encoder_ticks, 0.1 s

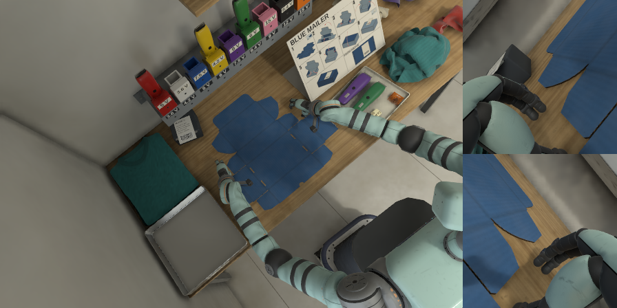R joints 54 11 -27 51 25 -46 35, 695 -82 19, 26 5 -97, 94 21 26, 46, tips 12 12 104, 17 70 106, 4 70 105. L joints 40 29 -9 61 47 -48 9, 675 317 20, 25 -3 -97, -96 12 -26, 46, tips 12 -11 104, 18 -70 105, 4 -70 105. Torso joints 259. Base. Camera 200 321 1268, 38 -5 -92, -57 -80 -19
2664,2177,1743,2628,2330,1524,2452,46,12,12,104,17,70,106,4,70,105,2509,2380,1948,2744,2588,1501,2146,46,12,-11,104,18,-70,105,4,-70,105,259,0,0,2048

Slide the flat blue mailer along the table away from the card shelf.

2603,2184,1750,2733,2311,1468,2485,49,13,8,104,17,70,106,4,70,105,2455,2381,1955,2829,2567,1471,2191,48,13,-9,105,18,-70,105,4,-70,105,258,0,0,2048
